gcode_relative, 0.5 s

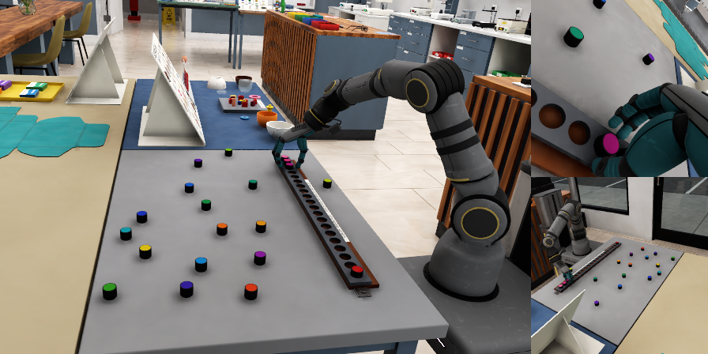R 318 -408 827, 0 0 -100, 96 -27 0, 32, tips 13 17 105, 20 63 105, 5 61 105. Base. Camera 700 678 1280, -26 -88 -40, -97 25 7

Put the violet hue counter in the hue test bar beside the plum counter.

G91 G1 X7.5 Y18.7 Z23.8 A0.0 B0.0 C0.5 S30.3
M100 (index) -0.1 -1.2 -0.1
